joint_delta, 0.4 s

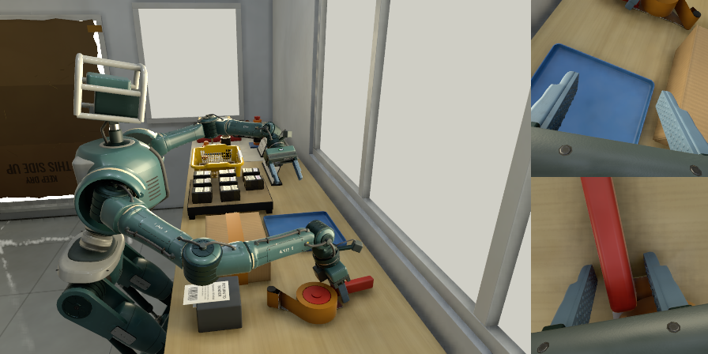R joints 71 43 -69 63 71 -71 -172, 644 -340 21, 34 6 -94, 18 -98 1, 48. L joints 100 35 -94 79 -50 52 -45, 576 42 218, 17 -76 -63, -98 -21 -1, 78. Torso joints 293. Base. Camera 320 -1129 690, 14 92 -36, 99 -15 -1

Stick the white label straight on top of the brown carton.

R533508511519506454506500 B500500500
